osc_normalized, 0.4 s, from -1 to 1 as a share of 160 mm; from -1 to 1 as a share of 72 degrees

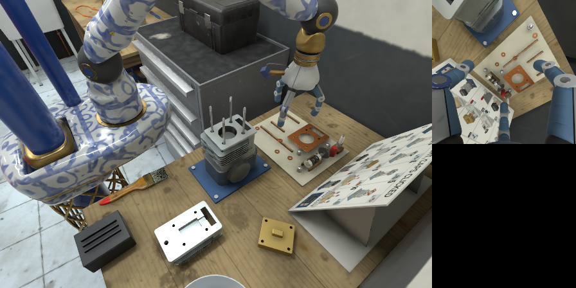R 451 -355 185, -4 1 -100, 94 33 -3, 113, tips 0 -65 146, 56 32 147, -56 32 147. Base. Camera -11 -678 622, 36 58 -73, 82 -57 -4

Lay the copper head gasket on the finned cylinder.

[0.402, -0.072, -0.515, -0.002, -0.013, -0.211, -0.61, 0.000, 0.000, 0.000, 0.000, 0.000, 0.000, 0.000, 0.000, 0.000, 0.000, 0.000, 0.000]
